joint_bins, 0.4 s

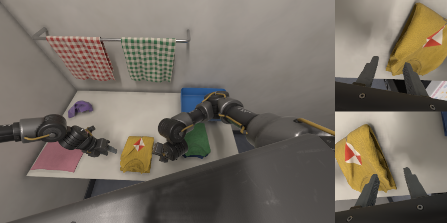R joints 54 12 -98 125 -83 -56 45, 301 -23 97, 22 30 -93, -43 -82 -37, 48. L joints 80 44 -122 114 -41 -8 -39, 378 226 97, -10 -33 -94, -16 -93 34, 48. Torso joints 855. Base. Head -15 56. Camera 119 -17 759, 54 -14 -83, -26 -97 0

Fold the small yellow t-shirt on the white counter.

159 126 113 131 137 149 157 110 140 118 133 119 116 141 146 111 130 128 128 128 128 128
